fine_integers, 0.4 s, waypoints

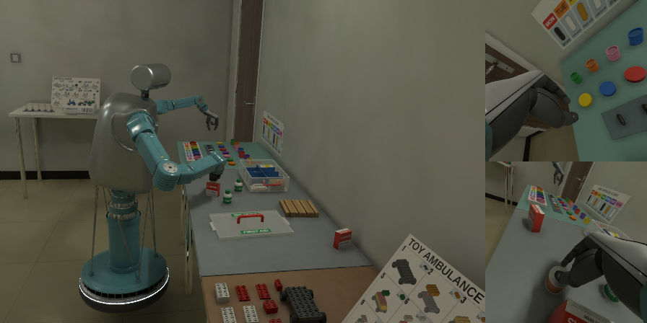R 432 -170 809, -19 29 -94, 54 83 15, 6, tips 16 32 125, 16 63 125, 6 43 74. L 544 656 892, 1 0 -100, -98 -21 -1, 12, tips 15 -28 124, 15 -66 126, 6 -43 74. Base. Camera 162 -1910 1482, 22 93 -30, 98 -21 7
43249,-16978,80902,-7827,-27462,-3347,646,1566,3158,12458,1568,6288,12549,582,4321,7414,54384,65605,89182,-24393,19776,-104,1220,1503,-2757,12445,1503,-6630,12577,615,-4324,7414,0,0,0

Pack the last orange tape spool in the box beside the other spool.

43259,-16994,80920,-8033,-27471,-3403,0,1459,3749,12458,1568,5788,12549,571,4316,7418,54388,65606,89172,-24394,19776,-103,1180,1538,-2750,12448,1502,-6576,12551,606,-4323,7424,-12,45,2
